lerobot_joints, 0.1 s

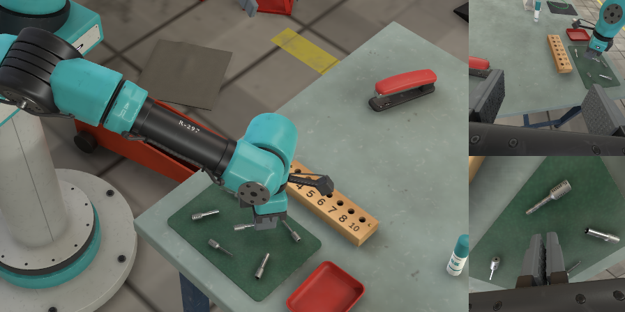R joints -9 68 50 152 -66 -24, 788 -43 37, 4 -9 -100, 70 -70 9, 5. L joints 17 19 117 110 34 29, 594 279 230, 84 -42 -33, -44 -90 3, 94. Camera 1200 -716 1190, -36 51 -78, 82 57 0
{"right_j1.pos": -9.0, "right_j2.pos": 68.1, "right_j3.pos": 49.8, "right_j4.pos": 152.4, "right_j5.pos": -66.5, "right_j6.pos": -24.1, "right_grip.pos": 5, "left_j1.pos": 17.3, "left_j2.pos": 18.5, "left_j3.pos": 117.1, "left_j4.pos": 110.3, "left_j5.pos": 33.9, "left_j6.pos": 29.2, "left_grip.pos": 100}

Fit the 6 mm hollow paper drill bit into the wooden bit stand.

{"right_j1.pos": -12.1, "right_j2.pos": 63.1, "right_j3.pos": 58.0, "right_j4.pos": 142.2, "right_j5.pos": -51.4, "right_j6.pos": -12.2, "right_grip.pos": 0, "left_j1.pos": 17.3, "left_j2.pos": 18.5, "left_j3.pos": 117.1, "left_j4.pos": 110.4, "left_j5.pos": 33.9, "left_j6.pos": 29.2, "left_grip.pos": 100}
